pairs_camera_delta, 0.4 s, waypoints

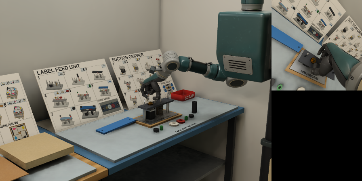R 69 43 1695, 0 96 26, -72 -18 67, 20, tips 16 22 107, 17 72 108, 6 44 74, -10 40 67, -21 39 60. Base. Camera 597, 0 -97 -26

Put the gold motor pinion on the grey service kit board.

position x=+1 y=+27 z=+8 rotation rx=+0.0 ry=+0.0 rz=+0.1 grip=+1 thumb thumb_x=+0 thumb_y=+0 thumb_z=+0 index index_x=+0 index_y=+0 index_z=+0 ring ring_x=+1 ring_y=+0 ring_z=+0 little little_x=+1 little_y=+0 little_z=+0 | base forward=+0 left=+0 turn_left=+0.0
